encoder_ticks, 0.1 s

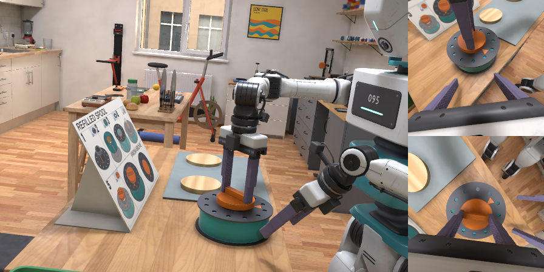R joints 90 5 -88 70 -91 92 -143, 504 14 100, 0 0 -100, -47 88 0, 73. L joints 41 62 -52 130 -113 61 4, 425 135 67, 35 -50 -79, -82 -57 -1, 108. Torso joints 384. Camera 830 999 500, -22 -95 -24, -98 20 9
3071,2107,1046,2846,1018,3094,419,73,2517,2755,1462,3524,762,2739,2089,108,384

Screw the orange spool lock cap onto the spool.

3068,2109,1045,2851,1016,3091,652,63,2463,2740,1449,3538,660,2691,2158,108,384
